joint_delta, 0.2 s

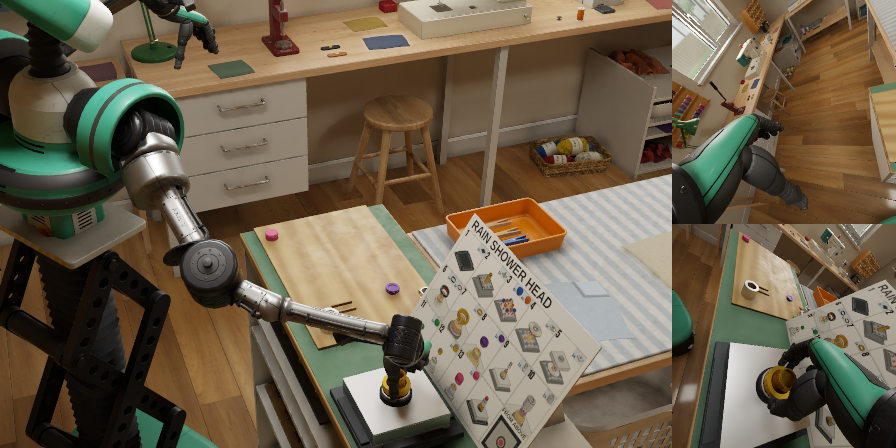R joints -37 52 60 52 95 -86 -96, 125 -711 89, 0 1 -100, 89 45 0, 49, tips 15 14 124, 24 78 126, 6 78 126, -10 41 66, -21 39 59. L joints 77 36 -53 117 54 -108 62, 454 88 404, 0 0 -100, -100 0 0, 96, tips 15 12 123, 21 -106 124, 4 -106 125, -13 -107 122, -28 -104 102. Torso joints 389. Base. Camera -843 -1313 1189, 66 50 -56, 61 -80 0

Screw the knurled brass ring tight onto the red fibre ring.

R507512491483501488477496t500499500i500495500m500494500r500500500l500500499 B500500500
